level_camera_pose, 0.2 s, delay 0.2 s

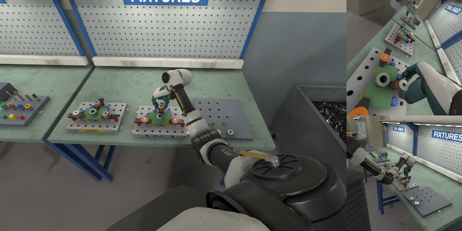R -66 585 552, 0 100 -1, -97 1 26, 24, tips 14 27 124, 25 65 126, 6 67 125, -10 40 62, -21 39 57. Base. Head -30 50. Camera 1535, 0 77 64, 100 0 0
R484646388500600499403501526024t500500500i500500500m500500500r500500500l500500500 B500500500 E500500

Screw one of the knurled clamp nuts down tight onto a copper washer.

R483646388500600499461501592009t503516496i497489497m500491497r500501495l500500497
